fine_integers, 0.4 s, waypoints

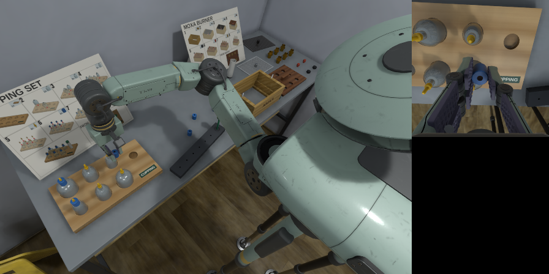R 626 296 959, -1 -1 -100, 5 -100 1, 19. Base. Camera 164 408 1610, 39 -48 -79, -68 -73 11
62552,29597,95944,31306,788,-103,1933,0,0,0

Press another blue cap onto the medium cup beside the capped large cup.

65634,37709,97631,31358,799,-11,1689,-5,-1,0
